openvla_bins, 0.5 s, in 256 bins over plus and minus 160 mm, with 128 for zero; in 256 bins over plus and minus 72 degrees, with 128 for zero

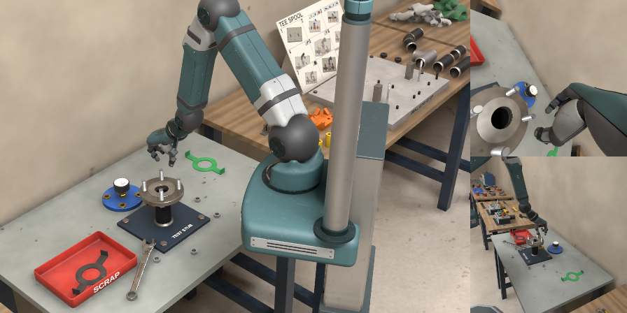R -209 11 2050, 9 69 72, -86 -31 41, 20, tips 15 22 124, 16 71 125, 6 44 74. Base. Camera 1333, 0 -83 -55

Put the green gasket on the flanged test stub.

194 109 217 138 141 127 54 128 128 128 128 128 128 128 128 128 128 128 128
